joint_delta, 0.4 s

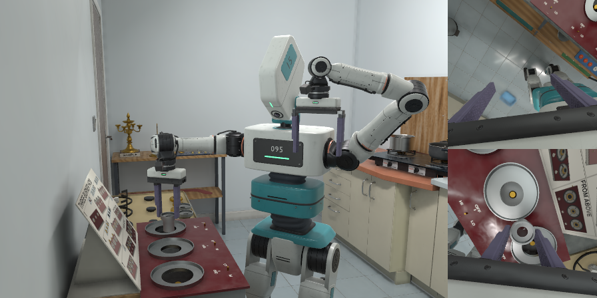R joints 90 56 -79 104 -87 101 32, 450 -281 165, -1 0 -100, 27 -96 0, 56. L joints 159 44 -111 108 -36 105 -118, 286 200 415, 0 1 -100, 0 -100 -1, 128. Torso joints 390. Base. Camera 1472 601 638, -83 -53 -18, -53 85 -1

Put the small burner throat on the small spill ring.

R488355483359462474499494 L500500500500501500501500 B500500500
